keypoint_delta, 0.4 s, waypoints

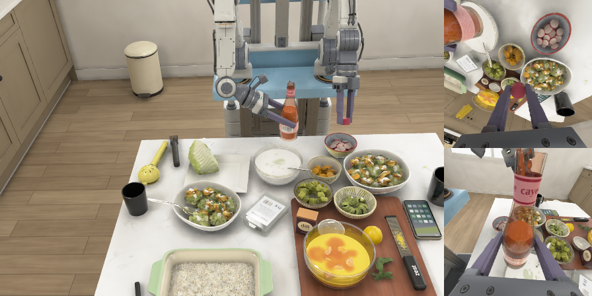R 179 826 1187, 87 49 -10, -11 -1 -99, 62. L 340 809 1142, -3 91 -42, 85 25 47, 30. Camera 1035, -4 62 79, 100 6 0

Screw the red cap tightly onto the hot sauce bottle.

R527544549469497563522498587 L500500500495498498503501502
